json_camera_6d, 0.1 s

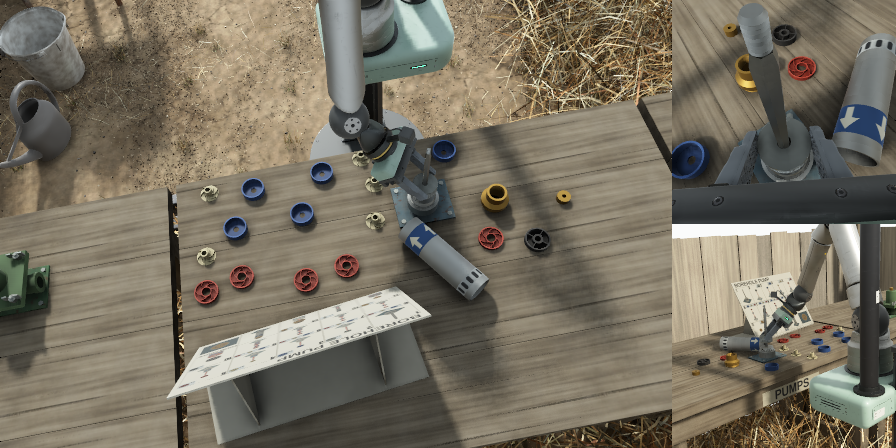R 185 -86 1186, 72 51 47, -35 85 -39, 51. Base. Camera 1124, -8 -45 -89
{"arm": {"position": [0.185, -0.086, 1.186], "rotation": [0.603, -0.117, -0.789, -0.350, 0.850, -0.394], "gripper": 0.051}, "base": [0.000, 0.000, 0.000]}

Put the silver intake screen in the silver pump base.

{"arm": {"position": [0.186, -0.078, 1.202], "rotation": [0.605, -0.117, -0.788, -0.351, 0.849, -0.395], "gripper": 0.034}, "base": [0.000, 0.000, 0.000]}
